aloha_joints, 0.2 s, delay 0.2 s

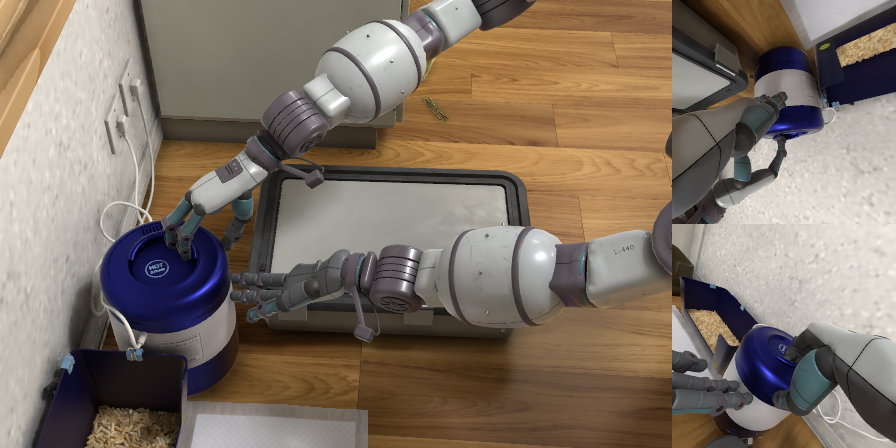R joints 53 46 -10 83 24 -33 30, 848 -591 247, 28 -6 -96, 93 -25 29, 54, tips 19 26 152, 28 98 155, 5 103 154. L joints 96 -16 -96 38 -103 -16 5, 860 -481 299, 66 -64 40, 2 55 84, 35, tips 72 -128 91, 38 -177 119, 6 -189 126. Torso joints 27. Camera 1369 351 1396, -45 -53 -72, -76 65 -1
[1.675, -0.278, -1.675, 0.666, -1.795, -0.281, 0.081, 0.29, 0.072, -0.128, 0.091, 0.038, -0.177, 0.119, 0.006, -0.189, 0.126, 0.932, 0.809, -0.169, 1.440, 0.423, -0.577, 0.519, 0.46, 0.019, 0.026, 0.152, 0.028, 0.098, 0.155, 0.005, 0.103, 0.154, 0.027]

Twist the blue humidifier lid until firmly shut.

[1.666, -0.328, -1.715, 0.578, -1.832, -0.391, 0.183, 0.25, 0.072, -0.128, 0.091, 0.038, -0.177, 0.119, -0.003, -0.180, 0.135, 0.954, 0.817, -0.228, 1.411, 0.492, -0.598, 0.485, 0.33, 0.026, 0.064, 0.140, 0.030, 0.062, 0.146, 0.006, 0.080, 0.151, 0.026]
